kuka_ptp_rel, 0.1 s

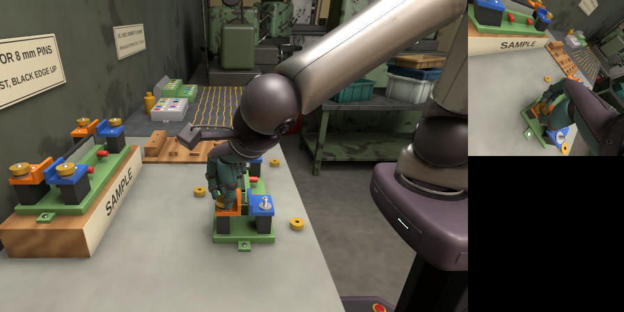R joints -55 28 -39 103 -24 53 99, 508 75 98, 1 0 -100, 41 -91 0, 22, tips 14 28 124, 24 65 125, 6 65 125, -10 42 56, -22 42 51. Torso joints 624. Base. Camera 503 531 408, -3 -90 -44, -100 2 1

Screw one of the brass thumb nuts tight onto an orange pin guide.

PTP_REL {A1 2.59, A2 3.86, A3 -0.67, A4 -5.55, A5 5.92, A6 8.31, A7 6.41}
GRIP(6.8)
